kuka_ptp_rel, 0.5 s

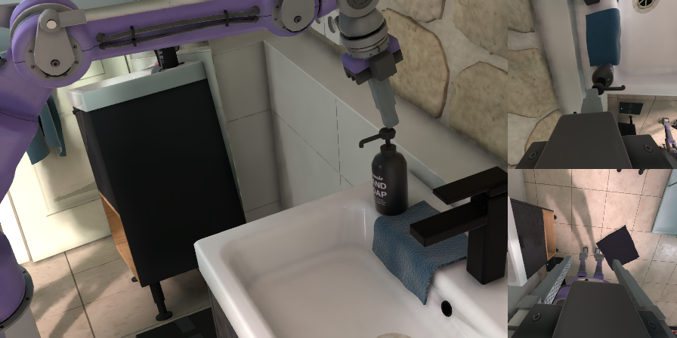R joints -27 19 46 -4 82 27, 413 20 349, 0 0 -100, 0 -100 0, 80. L joints 84 38 91 8 74 -84, 51 862 133, 1 26 -97, 0 -97 -26, 0. Torso joints 257. Camera 925 317 704, -80 28 -53, 39 91 -11

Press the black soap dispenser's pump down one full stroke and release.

L: PTP_REL {A1 1.32, A2 -9.23, A3 -8.06, A4 0.26, A5 -0.02, A6 -1.17}
L: GRIP(63.6)
